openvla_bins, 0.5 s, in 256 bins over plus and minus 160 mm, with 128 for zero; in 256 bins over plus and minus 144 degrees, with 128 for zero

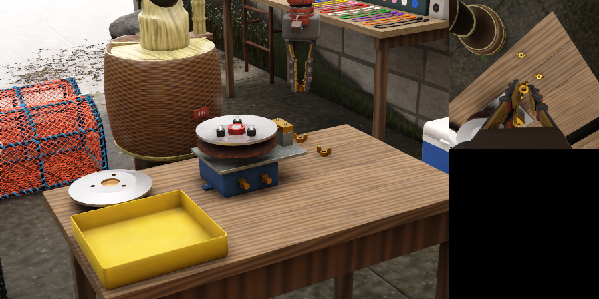R 201 -176 1832, 4 93 37, 98 4 -19, 18. Base. Camera 727, -4 -93 -37

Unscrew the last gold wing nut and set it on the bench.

152 206 175 128 126 127 0 128 128 128
